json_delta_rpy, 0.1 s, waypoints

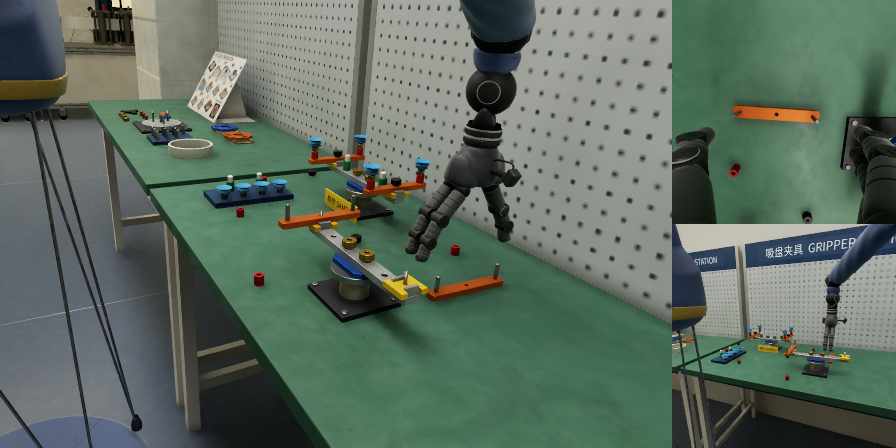R 757 -456 96, -1 0 -100, -100 2 1, 152, tips 0 -100 172, 15 99 174, -15 98 173. Base. Camera 152 -1046 446, 46 80 -38, 88 -48 6

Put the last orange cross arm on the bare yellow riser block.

{"arm": {"position": {"x": 14.3, "y": -12.4, "z": -11.4}, "rotation": {"roll": -0.5, "pitch": -0.7, "yaw": -0.5}, "thumb": {"thumb_x": 0.0, "thumb_y": -1.2, "thumb_z": -0.4}, "index": {"index_x": 0.0, "index_y": 0.2, "index_z": -0.7}, "middle": {"middle_x": 0.0, "middle_y": 0.1, "middle_z": -0.1}}}
